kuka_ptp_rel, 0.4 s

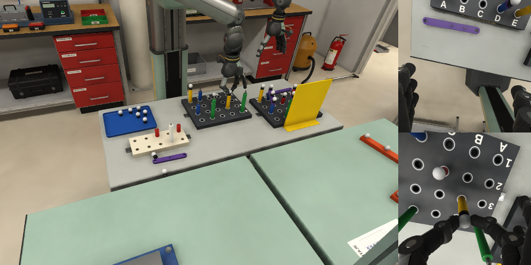R joints 92 8 -114 85 -62 5 67, 519 9 965, -1 7 -100, -20 98 7, 11, tips 0 -15 143, 23 78 145, 0 14 145, -23 77 145. L joints 117 61 -130 125 -70 2 -120, 414 319 1052, 0 0 -100, 0 -100 0, 126, tips 0 76 145, 23 -74 147, 0 -74 147, -23 -74 147. Torso joints 877. Base. Camera 1276 -611 1540, -64 40 -65, 50 87 4

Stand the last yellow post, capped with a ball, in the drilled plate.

R: GRIP(12.3)
R: SET_thumb({thumb_x 0.0, thumb_y -32.9, thumb_z 18.8})
R: SET_middle({middle_x 0.0, middle_y 47.0, middle_z 34.9})
